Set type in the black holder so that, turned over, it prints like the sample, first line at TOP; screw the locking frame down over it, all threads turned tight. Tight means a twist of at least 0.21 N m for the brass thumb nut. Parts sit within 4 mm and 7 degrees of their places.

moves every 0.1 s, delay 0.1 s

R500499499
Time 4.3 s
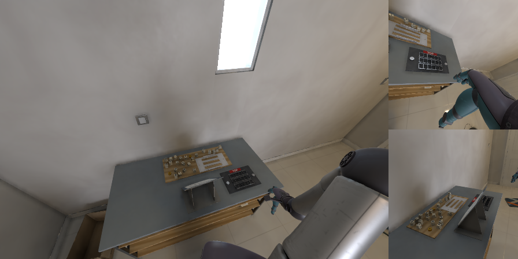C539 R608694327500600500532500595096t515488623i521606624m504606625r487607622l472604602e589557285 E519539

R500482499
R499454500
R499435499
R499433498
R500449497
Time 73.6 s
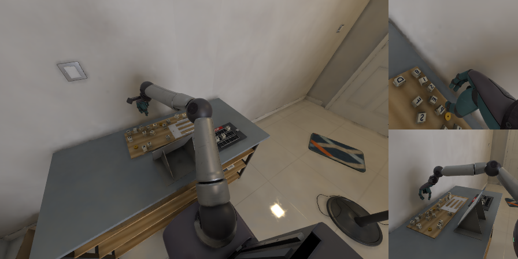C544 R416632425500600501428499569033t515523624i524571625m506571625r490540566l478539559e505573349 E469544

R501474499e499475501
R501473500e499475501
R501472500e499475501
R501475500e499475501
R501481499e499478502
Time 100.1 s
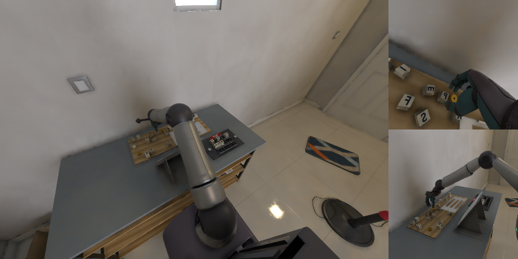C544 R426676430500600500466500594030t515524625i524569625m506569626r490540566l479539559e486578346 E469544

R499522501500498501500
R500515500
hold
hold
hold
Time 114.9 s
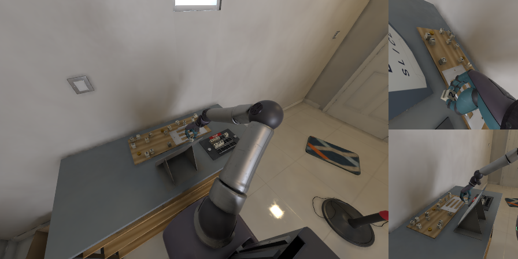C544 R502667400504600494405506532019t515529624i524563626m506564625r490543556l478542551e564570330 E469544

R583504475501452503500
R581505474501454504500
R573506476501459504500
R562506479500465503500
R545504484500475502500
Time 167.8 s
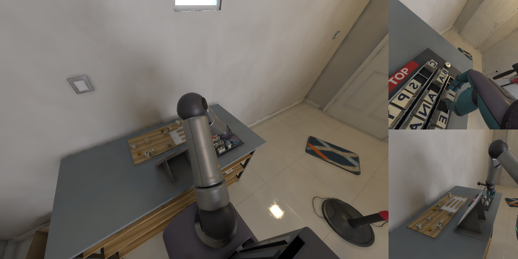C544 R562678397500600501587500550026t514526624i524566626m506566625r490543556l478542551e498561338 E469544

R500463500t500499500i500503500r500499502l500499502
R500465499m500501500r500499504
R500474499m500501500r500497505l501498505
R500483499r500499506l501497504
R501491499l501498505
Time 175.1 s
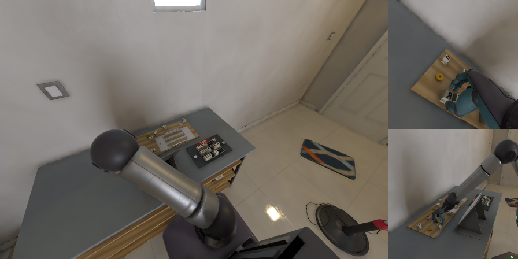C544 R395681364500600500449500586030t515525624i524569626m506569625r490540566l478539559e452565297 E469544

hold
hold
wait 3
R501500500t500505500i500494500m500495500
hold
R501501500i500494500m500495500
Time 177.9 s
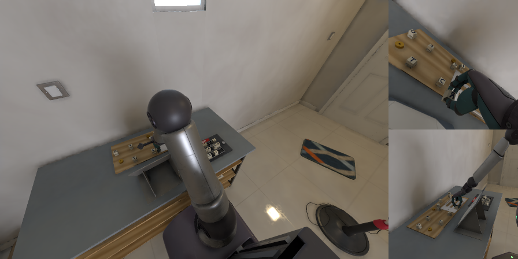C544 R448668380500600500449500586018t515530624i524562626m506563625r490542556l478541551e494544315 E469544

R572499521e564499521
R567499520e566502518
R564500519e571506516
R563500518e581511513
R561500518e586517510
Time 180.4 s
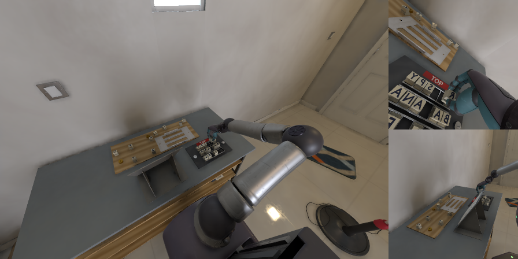C544 R531673406500600500449500586018t515530624i524562626m506562625r490543556l478541551e582576316 E469544

hold
hold
R498499498
hold
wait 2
R499503499501501501500
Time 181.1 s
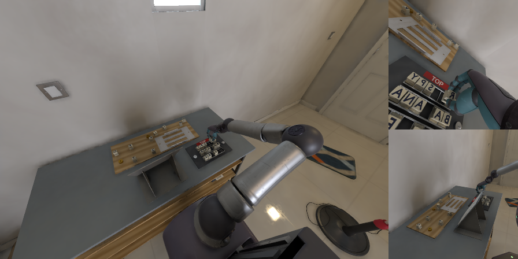C544 R530673405500600500449500586018t515530624i524562626m506562625r490543556l478541551e581576316 E469544

R498508499502502502500
R498512498502502503500
R499514498
R499513499501501501500
R499511499
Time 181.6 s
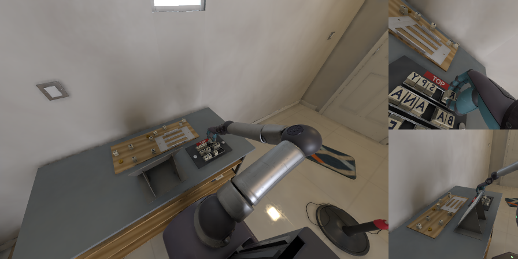C544 R530677405497600502451497587018t515530624i524562626m506562625r490543556l478541551e582578317 E469544

R499509499
R500508499
R500508499
R500509498t503512497
hold
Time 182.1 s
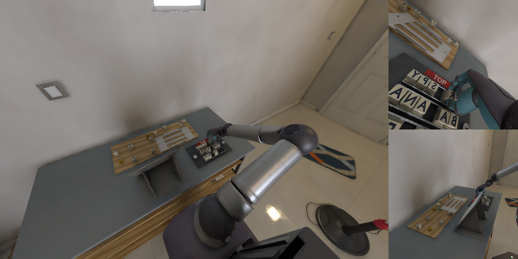C544 R530681406497600502451497587017t514530624i524562626m506563625r490543556l478541551e581578319 E469544

hold
hold
R499502498
R499499498
R499495498
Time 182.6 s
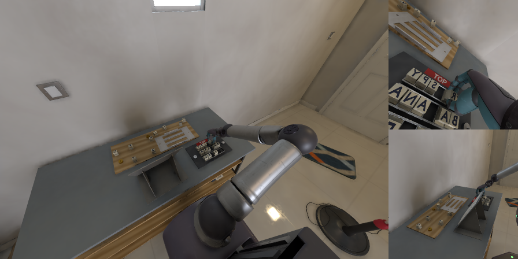C544 R530681406497600503451496587017t514530624i524561625m506562625r490543556l478541551e581579319 E469544

R498492498
R499490499
R499490499
R500493499
hold
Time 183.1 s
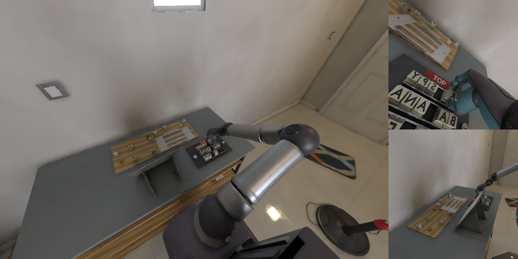C544 R530678405497600502451497587018t515529624i524562626m506562625r490543556l478541551e581577317 E469544

hold
hold
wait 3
R499500499504499494500
R498501498507498488500
R497500498509497485500
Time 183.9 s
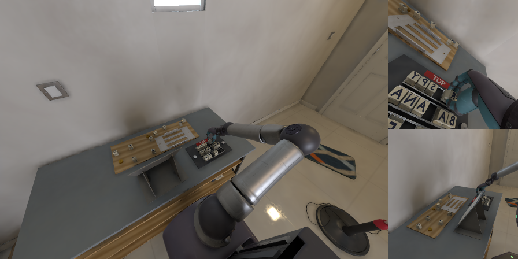C544 R530678405500600504451497587018t515529624i524562626m506562625r490543556l478541551e575571319 E469544

R497499498508497487500
R499498499506498491500
hold
R500500499501500497500
R500501499
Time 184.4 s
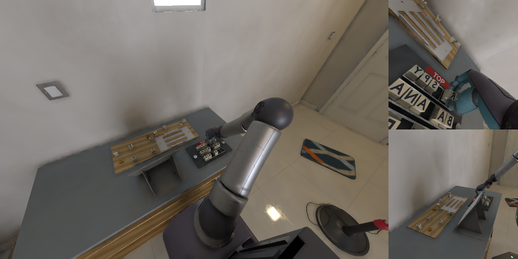C544 R530678406515598513448496585018t515529624i524562626m506562625r490543556l478541551e554558326 E469544

R500502499500500499500
R500502499
hold
hold
hold
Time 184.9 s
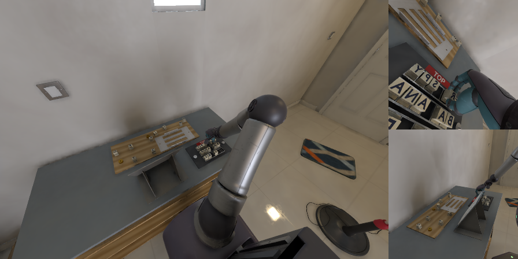C544 R530679406516598513448497585018t515529624i524562626m506562625r490543556l478541551e552557327 E469544

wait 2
R500500499
R500501499
R500502499
R500503499
R500505499
R500506499
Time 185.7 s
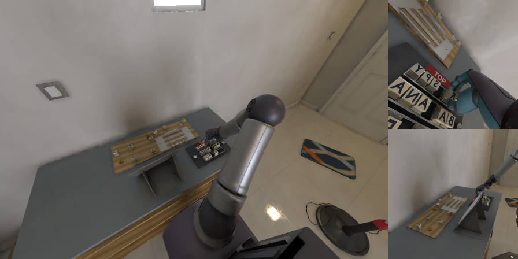C544 R530680406516598513448497585018t515529624i524562626m506562625r490543556l478541551e551558328 E469544

R500507499
R500506499
R500504499
hold
hold
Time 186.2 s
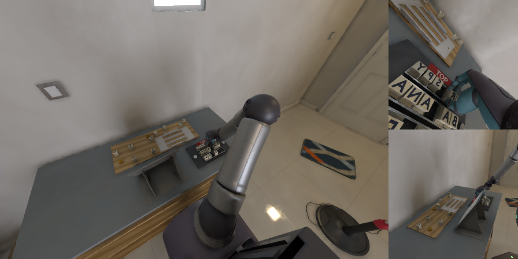C544 R530683406516598513448497585018t515529624i524562626m506562625r490543556l478541551e549559330 E469544

hold
Rt501506499i499496499m500498499
R500498499t501500500i500499500m500499500
R500494499t500498500i500502500m500502500
R500487499t500497500i500504500m500504500
R500477499
R499468499i500503500
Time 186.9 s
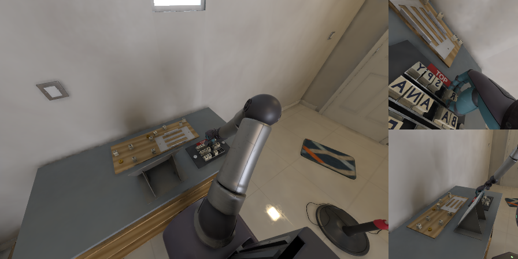C544 R530680405516598513448497585023t515527624i524565626m506565625r490543556l478541551e551557327 E469544

R496466502500501501500t500501500i500502500m500501500r500499502l501498503
R490470508500502501500t500501500m500501500r500498506l500498505
R479479519499504502500r500498504l500499504
R467488529498506503500r500498506l500500502e479502519
R454494540497509504500r500499505l500500502e466507533
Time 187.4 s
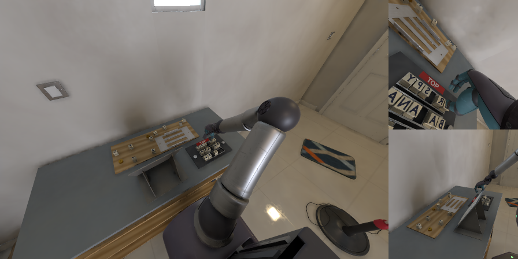C544 R526669409515598512450497587025t515527624i524567626m506567625r490541561l478540555e554556323 E469544

R445497548497511504500t500499500e458512540
R440498553497512505500e455518542
R438499554497512505500r500500501l501500502e455524542
R438499554497512505500e456529540
R439500554498512505500e456533539
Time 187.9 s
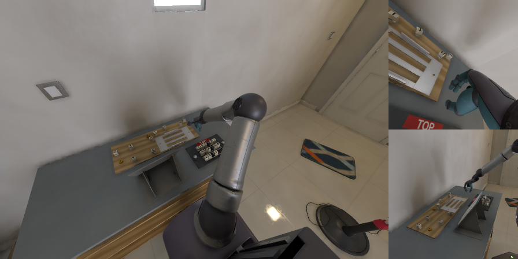C544 R503668430509599505465499594026t515526624i524567626m506567625r490540566l478539558e538564340 E469544

R439501553498512505500l500500501
R442503551499511506500
R449504545499510505500
R458505537500508504500
R472504525500506502500
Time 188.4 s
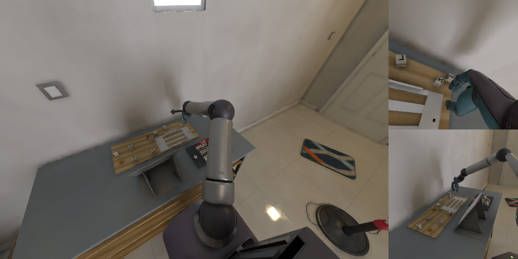C544 R478670451502600500480500598026t515526624i524567626m506567625r490540566l478539559e521581354 E469544

R483503514
R493501506500502501500
hold
hold
hold
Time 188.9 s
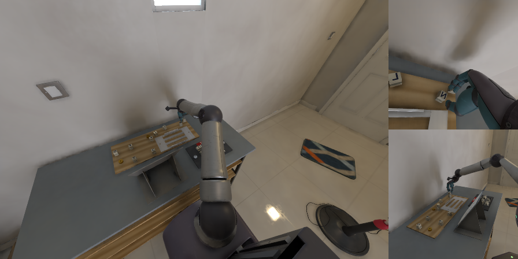C544 R472671456500600500485500599026t515526624i524567626m506567625r490540566l478539559e517586356 E469544

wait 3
R501499499
hold
hold
R499508501501499500500t500498500i500502500m500502500
R497517503501498500500
R496526503
R496527502500498500500
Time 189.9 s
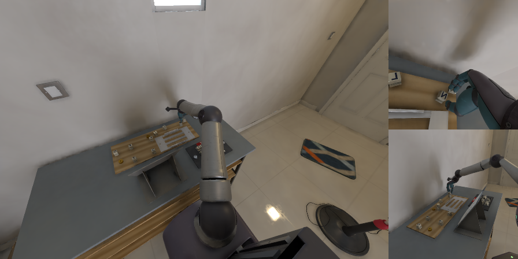C544 R472674457500600500483500599030t515524624i524569626m506569625r490540566l478539559e516589357 E469544

R498522501
R499515500
hold
hold
hold
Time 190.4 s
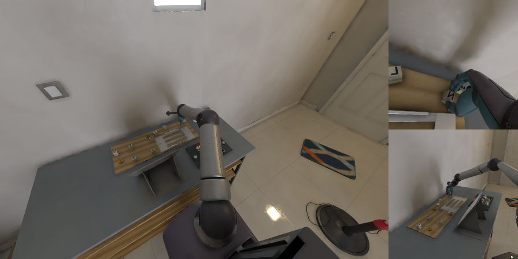C544 R471682458500600500482500598030t515524624i524569626m506569625r490540566l478539559e515593358 E469544

hold
R500500499t500506500i500493500m500495500
hold
R500501499i500493499
Rt500505500i500493499m500495500
Rt500499500i500498500m500495500
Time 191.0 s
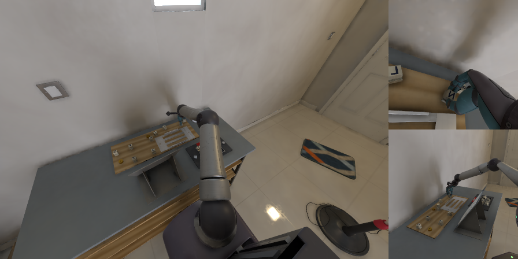C544 R471682458500600500482500598020t515529625i524562626m506564625r490540566l478539559e515594359 E469544

R501498499t500501500m501500500
R501491499t501507498i499497499m500499499e504498499
R501482499t501513496i499495498m500498498r500500497l500500498e505493497
R500471499t501515496i499493498m499495498l501500497e505488496
R501466498r500500497
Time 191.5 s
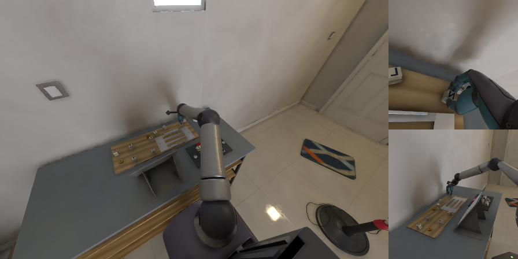C544 R471678458500600500482500598018t515530624i524562626m506564625r490540564l479539557e516591358 E469544

R504467495i498492498m500493498r500500497l501501498
R509473489500498500500t502512497r500500497l501500498
R519481478500497500500l500500498
R529489467500495500500r500500497l500500498
R541495455500493500500
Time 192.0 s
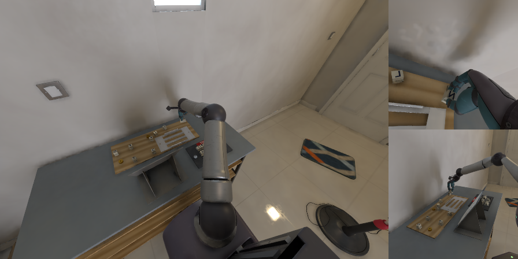C544 R476668452500600500479500598018t515530624i523562626m507562625r490540560l479540554e522580353 E469544

R548498447500492500500t501513496r500501497l500501498e548462471
R553499441500491500500
R554499439499491500500
R554499439499490500500r499501499l500501499
R554500439499490500500
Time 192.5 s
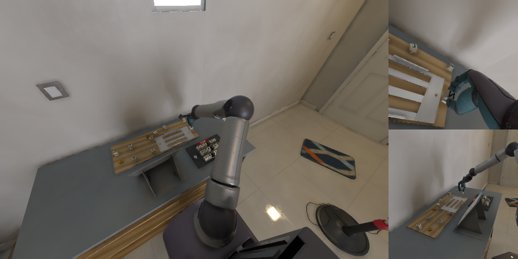C544 R498668429500600501467499594017t515530624i523562626m507562625r490541557l478541552e542565339 E469544

R554500439499490501500
R554501439499491501500m499495498r500501499l500500499e564497452
R553502440500491501500e566505448
R551503443500491500500e564512446
R544504450500492500500
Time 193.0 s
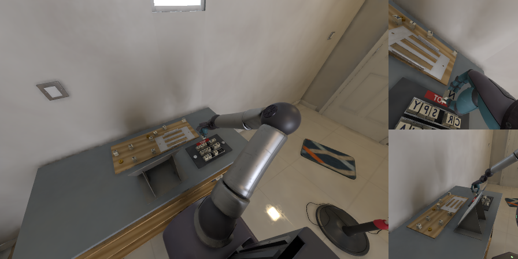C544 R520668404500600501455499589018t515530624i523562626m506563625r490542556l478542551e567562319 E469544

R536504459499493500500
R525503472
R515503483499497500500
R507505492
R502507496
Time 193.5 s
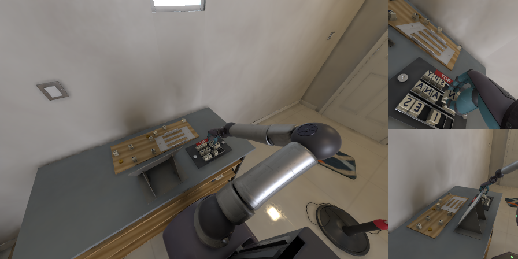C544 R530670393500600500449500586018t515530624i523562626m506563625r490542556l478542551e580567307 E469544

R500508498
R500506499
R500504500
R500502500
hold
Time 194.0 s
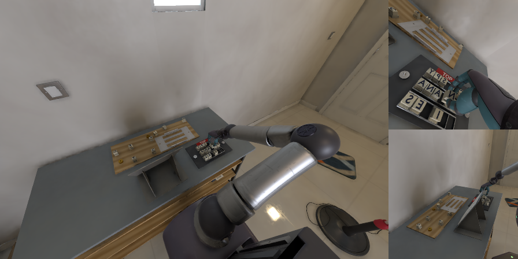C544 R530673392500600500449500586018t515530624i523562626m506563625r490542556l478542551e580568308 E469544

hold
hold
R500500499
hold
R499501499
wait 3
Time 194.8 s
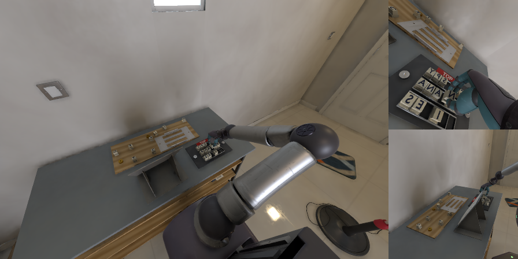C544 R530673392500600500449500586018t515530624i523562626m506563625r490542556l478542551e580568308 E469544

R500504499502501503500
R500508499504502505500
R500512498
R500513498502502503500
R499512499t500512497i500492497r500501500
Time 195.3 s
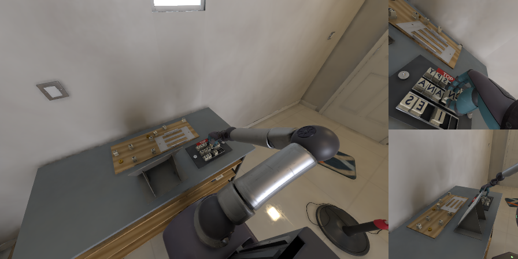C544 R530676392496600503450495587017t515530624i523562626m506563625r490542556l478542551e582570308 E469544

R499511499
R500510499
R500509499501500500500t502513497i499494498m500494497
R500508499
R499509499
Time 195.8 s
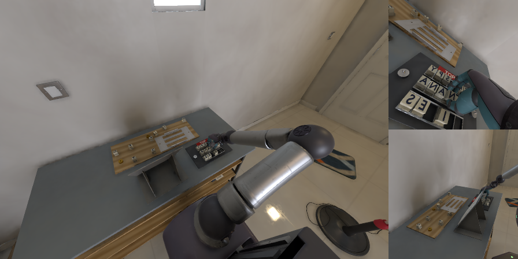C544 R530680392495600504451494587017t513529624i524560625m506562625r490543556l478542551e581571311 E469544

hold
hold
R499504498
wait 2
R499501498t504513496
R499499498
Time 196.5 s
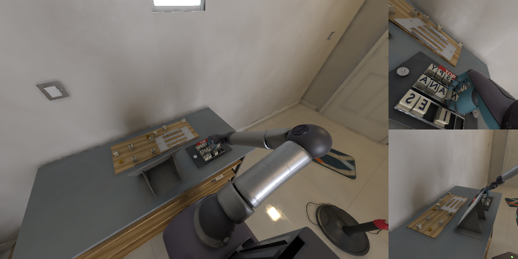C544 R530681393495600504451494587017t513529624i524560625m506562625r490543556l478542551e581572311 E469544

R499495498
R499492498
R499490499
R499490499
hold
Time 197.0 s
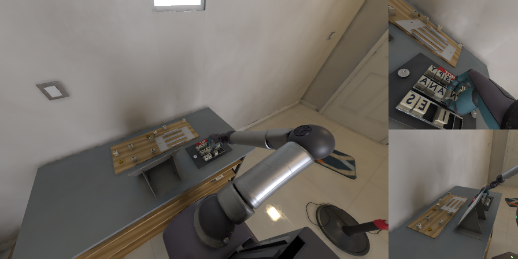C544 R530678392495600504451494587018t515529624i525561625m506562624r490543556l478542551e581571309 E469544

R500496499
hold
hold
hold
hold
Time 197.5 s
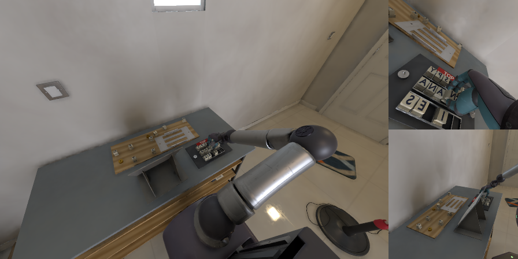C544 R530678392495600504451494587018t515529624i525561625m506562624r490543556l478542551e581571309 E469544

hold
R498501498503500494500
R496502497506499489500
R495500497509499485500i498493498m500496499
R496498498509499485500
